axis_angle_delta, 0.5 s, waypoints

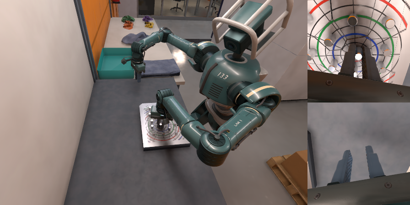R 442 -289 125, 1 1 -100, 25 -97 -1, 26. L 387 57 53, -1 -1 -100, 93 -37 0, 13. Base. Camera 598 539 693, -23 -70 -68, -96 26 6

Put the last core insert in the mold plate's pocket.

right position: 0.0 0.0 0.0
left position: 0.0 0.0 -0.4; gripper: 2.6
